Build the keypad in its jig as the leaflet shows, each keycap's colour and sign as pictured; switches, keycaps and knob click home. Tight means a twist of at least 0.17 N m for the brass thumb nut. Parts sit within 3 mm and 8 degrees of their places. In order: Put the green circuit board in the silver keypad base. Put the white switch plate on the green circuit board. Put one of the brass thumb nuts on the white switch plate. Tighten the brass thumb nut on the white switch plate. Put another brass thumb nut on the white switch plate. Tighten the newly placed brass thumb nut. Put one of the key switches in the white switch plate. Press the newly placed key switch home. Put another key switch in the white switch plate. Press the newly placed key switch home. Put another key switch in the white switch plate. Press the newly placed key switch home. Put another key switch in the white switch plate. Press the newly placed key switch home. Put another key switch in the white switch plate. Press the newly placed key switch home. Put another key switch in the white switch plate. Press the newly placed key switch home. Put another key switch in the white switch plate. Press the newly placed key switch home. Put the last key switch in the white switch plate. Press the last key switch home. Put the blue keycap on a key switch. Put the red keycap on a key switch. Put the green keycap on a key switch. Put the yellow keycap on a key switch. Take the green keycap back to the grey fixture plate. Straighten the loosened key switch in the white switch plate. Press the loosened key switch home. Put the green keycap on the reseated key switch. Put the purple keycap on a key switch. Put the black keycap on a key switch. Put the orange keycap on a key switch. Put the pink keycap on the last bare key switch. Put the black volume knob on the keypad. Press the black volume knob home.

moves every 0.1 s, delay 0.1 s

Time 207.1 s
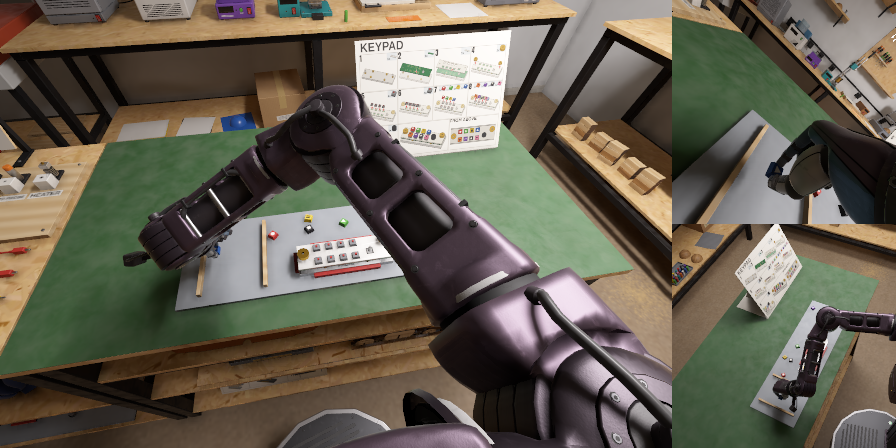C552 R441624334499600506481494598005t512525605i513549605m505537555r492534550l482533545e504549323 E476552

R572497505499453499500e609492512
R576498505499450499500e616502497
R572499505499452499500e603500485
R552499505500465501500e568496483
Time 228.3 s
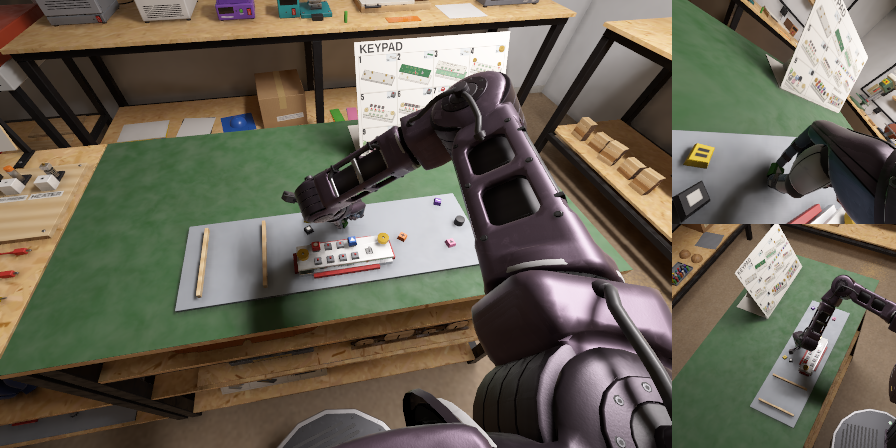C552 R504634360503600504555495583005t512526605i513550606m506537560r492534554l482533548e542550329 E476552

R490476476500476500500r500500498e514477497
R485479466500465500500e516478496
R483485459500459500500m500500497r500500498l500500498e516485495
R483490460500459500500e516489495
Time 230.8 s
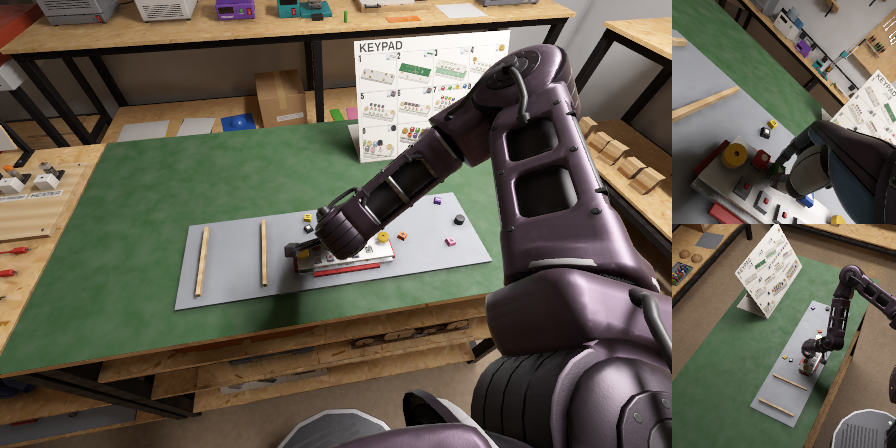C552 R495626340499600506485494599004t511527605i515549606m506538553r491536548l482535543e552543328 E476552

R502508500t504523492i502479491
R501504499
R500500499e503505499
R500497500
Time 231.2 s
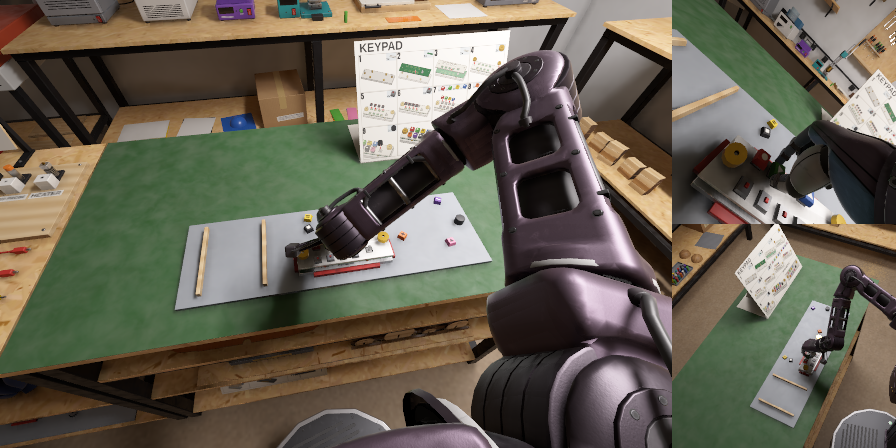C552 R495626339499600505485494599004t511527605i516550606m506538553r491536548l482535543e553544328 E476552

R499496500
hold
R499497499
hold
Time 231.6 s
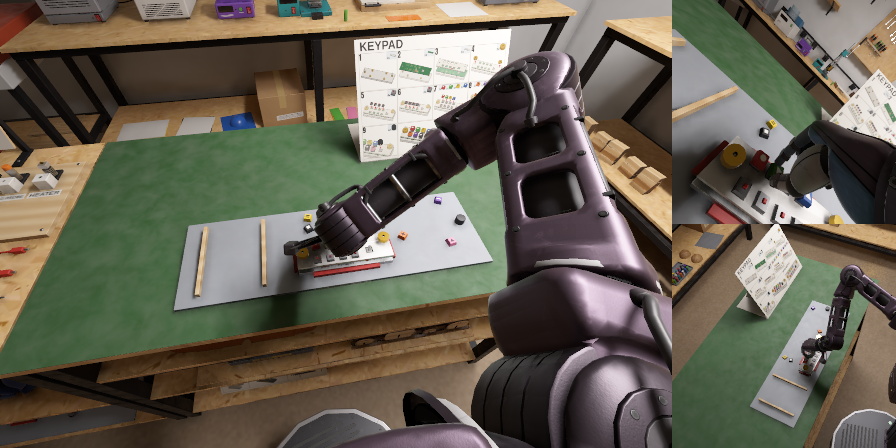C552 R495625339499600505485495599004t511527605i516549606m506538553r491536548l482535543e554544327 E476552

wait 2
Re504505499
Re509513498
Re515519497
Re515522496
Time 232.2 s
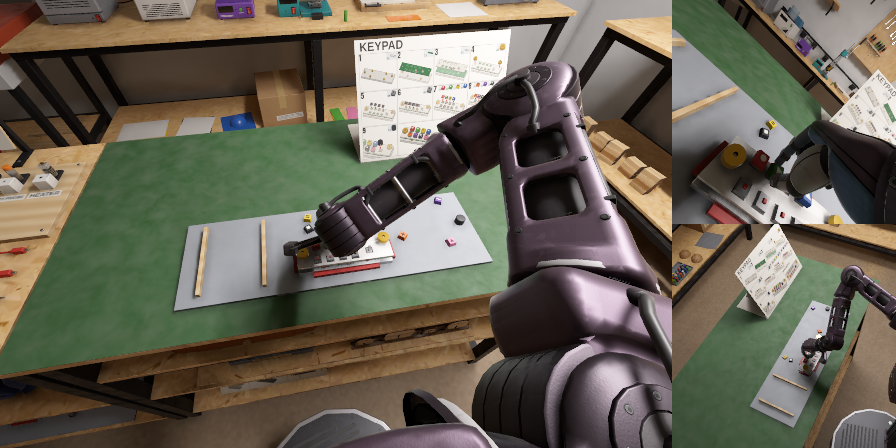C552 R495625339499600505485495599004t511527605i516549606m506538553r491536548l482535543e555547327 E476552

Rt503514496i500487495
R499500499t501502499i500498499
Rt500498500i500502500
R500497498t500497500i501504500
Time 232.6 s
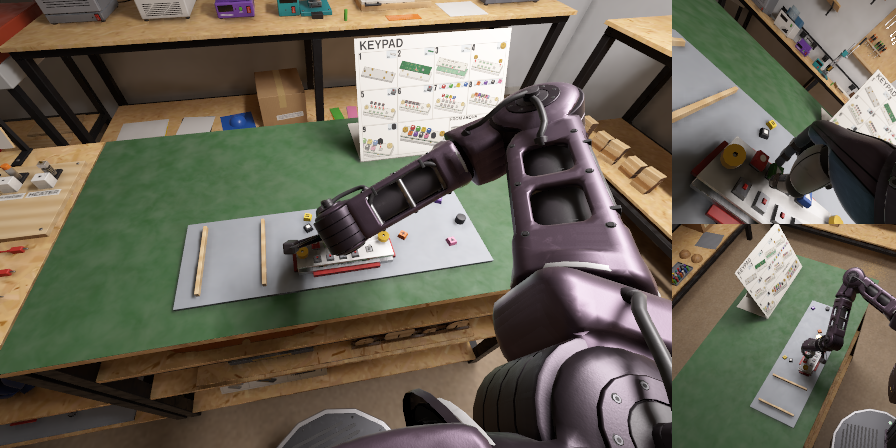C552 R495624339499600505485495599006t511526605i515550606m506538553r491536548l482535543e559551326 E476552

R500494498t500494500i500508500m500500501r500499501l500500501
R500492499t501493499i498509499m500499505r500498503l501498502
R499492500500499500500t502495499i498506499m500498506r501498503l501499504
R498493502500496500500t502499500i498502500m499499506r500499505l500499503
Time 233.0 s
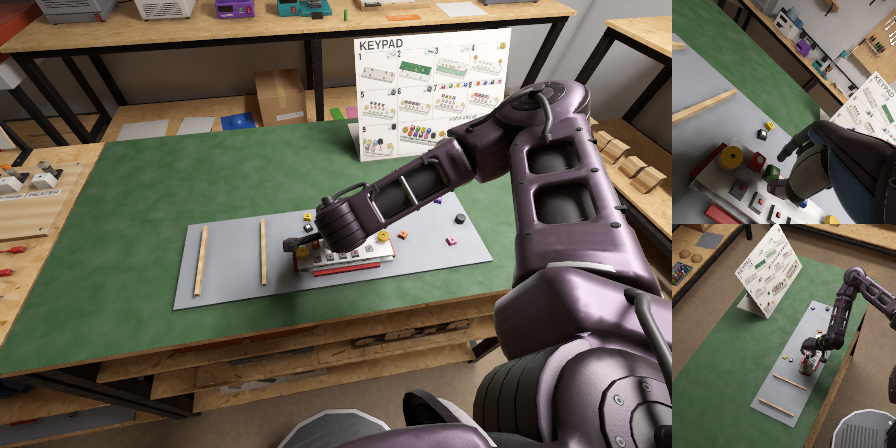C552 R495622339499600505485495599015t511520605i515558606m506537556r491534549l482534544e559551326 E476552

R495495506500489500500m499500505r500500504l500500502
R492498513500479500500t500501500i499500500l500500501
R489500520500469500500m500500502r500500502l500500501
R486503526500459500500r500500502l500500501
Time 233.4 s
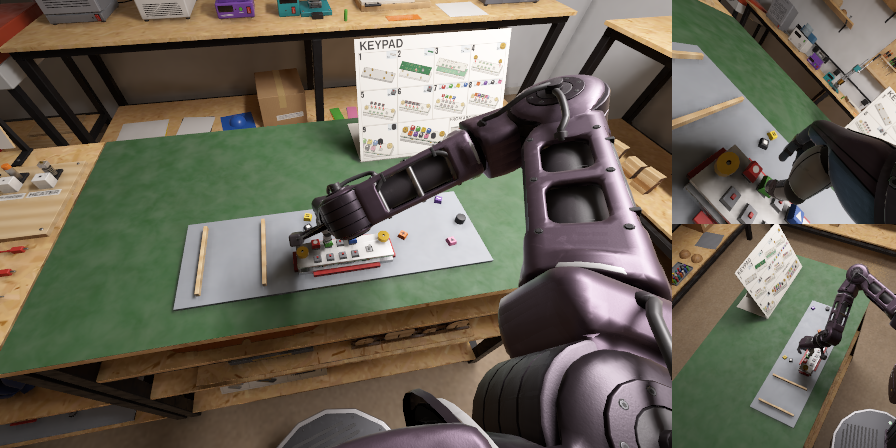C552 R493621343498600505466495594016t513520605i513559606m505537561r491534554l482533547e562549325 E476552

R486504527500456500500l500500501e510497496
R487503524500462501500l501500501e503499499
R489503519500470501500l501500501e492494503
R490505514500474501500l500500501
